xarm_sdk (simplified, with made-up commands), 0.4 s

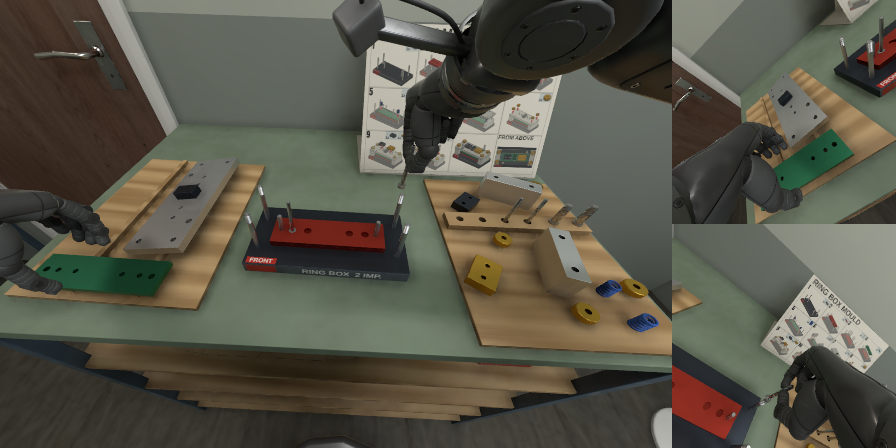R 512 -135 153, 9 -1 -100, 99 -14 9, 0, tips 17 36 106, 19 53 108, 7 45 64, -10 42 56, -22 41 51. L 436 319 65, 0 0 -100, -99 15 0, 60, tips 15 -9 124, 21 -84 125, 4 -84 125, -12 -85 122, -28 -87 109. Base. Head -4 30. Camera 226 -6 337, 68 -7 -73, -8 -100 2
right.set_servo_cartesian([511.6, -134.9, 153.3, 175.0, 0.0, 82.0])
right.set_gripper_position(0)
right.move_thumb(17.3, 36.2, 106.0)
right.move_index(19.0, 52.5, 107.8)
right.move_middle(6.8, 44.7, 63.6)
right.move_ring(-10.3, 41.9, 56.1)
right.move_little(-21.8, 41.4, 51.1)
left.set_servo_cartesian([436.4, 319.2, 65.1, -179.7, -0.2, -98.6])
left.set_gripper_position(530)
left.move_thumb(14.9, -9.5, 124.4)
left.move_index(21.3, -84.3, 125.4)
left.move_middle(4.2, -84.5, 125.0)
left.move_ring(-12.4, -85.0, 121.5)
left.move_little(-27.5, -86.8, 108.9)
base.move(0.0, 0.0, 0.0)
head.move(-4.5, 30.1)

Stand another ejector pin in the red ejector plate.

right.set_servo_cartesian([504.8, -34.0, 171.0, 175.1, -0.2, 82.1])
right.set_gripper_position(1)
right.move_thumb(17.9, 42.9, 102.9)
right.move_index(20.0, 47.3, 104.9)
right.move_middle(6.9, 44.7, 63.5)
right.move_ring(-10.5, 42.1, 55.6)
right.move_little(-21.2, 40.8, 51.3)
left.set_servo_cartesian([436.6, 319.6, 65.0, -179.7, -0.3, -98.7])
left.set_gripper_position(532)
left.move_thumb(15.0, -9.2, 124.4)
left.move_index(21.2, -84.5, 125.4)
left.move_middle(4.2, -84.2, 125.0)
left.move_ring(-12.4, -84.8, 121.5)
left.move_little(-27.5, -86.7, 109.7)
base.move(0.0, -0.1, 0.0)
head.move(-4.4, 30.1)
